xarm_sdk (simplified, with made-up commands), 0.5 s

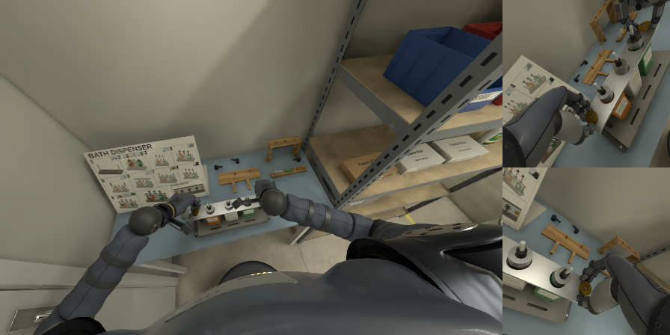R 392 -118 138, 0 0 -100, 99 -13 0, 26, tips 14 27 124, 24 65 124, 6 71 126, -10 43 56, -22 41 51. L 397 148 138, 0 0 -100, -86 51 0, 13, tips 15 -33 123, 24 -66 126, 6 -56 123, -10 -43 56, -22 -42 51. Base. Camera 120 -15 763, 56 -14 -82, -23 -97 0
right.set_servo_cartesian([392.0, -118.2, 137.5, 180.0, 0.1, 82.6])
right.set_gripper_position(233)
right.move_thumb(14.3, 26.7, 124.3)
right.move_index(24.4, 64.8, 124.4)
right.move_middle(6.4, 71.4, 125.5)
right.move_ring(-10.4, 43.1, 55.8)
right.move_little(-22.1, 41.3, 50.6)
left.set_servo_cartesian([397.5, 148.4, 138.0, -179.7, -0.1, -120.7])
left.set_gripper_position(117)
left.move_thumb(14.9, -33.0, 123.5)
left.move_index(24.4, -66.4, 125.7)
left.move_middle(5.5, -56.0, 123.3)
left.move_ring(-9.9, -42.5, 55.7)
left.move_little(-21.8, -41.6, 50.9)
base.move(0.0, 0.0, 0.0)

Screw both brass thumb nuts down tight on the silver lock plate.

right.set_servo_cartesian([391.0, -119.3, 137.5, 180.0, -0.4, 134.4])
right.set_gripper_position(193)
right.move_thumb(15.0, 29.1, 124.2)
right.move_index(23.3, 64.3, 124.9)
right.move_middle(6.3, 64.7, 125.5)
right.move_ring(-10.3, 40.2, 66.6)
right.move_little(-21.0, 39.4, 60.0)
left.set_servo_cartesian([396.7, 146.5, 138.5, -179.9, -0.2, -120.9])
left.set_gripper_position(1)
left.move_thumb(17.1, -60.6, 111.6)
left.move_index(20.5, -45.1, 118.4)
left.move_middle(5.8, -52.9, 122.0)
left.move_ring(-10.2, -42.2, 56.0)
left.move_little(-21.4, -41.6, 50.9)
base.move(0.0, -0.1, 0.0)
